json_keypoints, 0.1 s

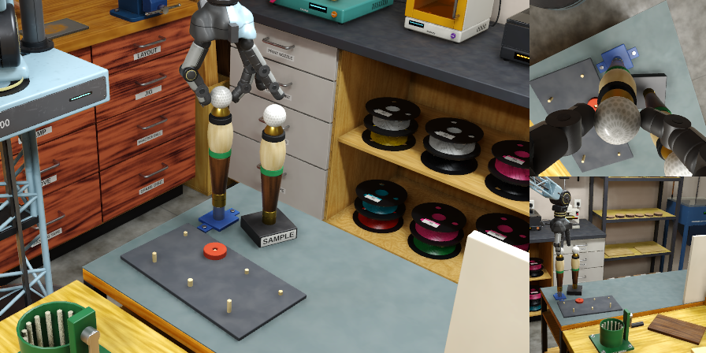R 593 150 1165, 0 0 -100, 47 88 0, 37, tips 0 -32 176, 30 95 176, 0 29 178, -30 105 172. Base. Camera 1508 -875 1760, -54 69 -49, 77 63 4
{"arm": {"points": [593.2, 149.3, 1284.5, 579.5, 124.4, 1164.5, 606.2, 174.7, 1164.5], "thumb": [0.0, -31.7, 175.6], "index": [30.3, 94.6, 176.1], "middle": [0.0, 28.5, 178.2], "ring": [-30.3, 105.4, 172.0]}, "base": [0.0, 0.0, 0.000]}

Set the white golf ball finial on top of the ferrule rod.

{"arm": {"points": [593.4, 149.5, 1283.4, 579.9, 125.2, 1163.4, 606.1, 174.2, 1163.4], "thumb": [0.0, -32.7, 175.6], "index": [30.3, 94.3, 176.3], "ring": [-30.3, 106.4, 171.5]}, "base": [-0.1, 0.0, 0.000]}
